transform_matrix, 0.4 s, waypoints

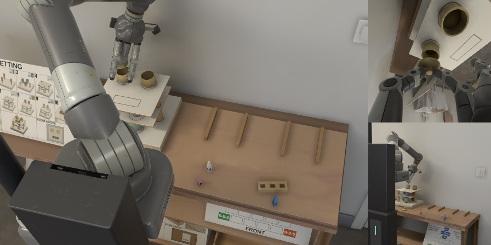R 612 232 300, -16 38 -91, -92 -39 0, 12, tips 0 -20 176, 30 95 176, 0 16 178, -30 95 176. Camera -404 -336 1302, 60 21 -77, 25 -97 -7
matrix: 0.353 -0.922 -0.156 0.612 -0.842 -0.386 0.377 0.232 -0.408 -0.002 -0.913 0.300; gripper: 0.012; thumb: 0.000 -0.020 0.176; index: 0.030 0.095 0.176; middle: 0.000 0.016 0.178; ring: -0.030 0.095 0.176

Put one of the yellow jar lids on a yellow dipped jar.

matrix: 0.352 -0.922 -0.161 0.610 -0.837 -0.387 0.387 0.232 -0.419 -0.002 -0.908 0.280; gripper: 0.000; thumb: 0.000 -0.016 0.174; index: 0.030 0.101 0.174; middle: 0.000 0.011 0.176; ring: -0.030 0.101 0.173
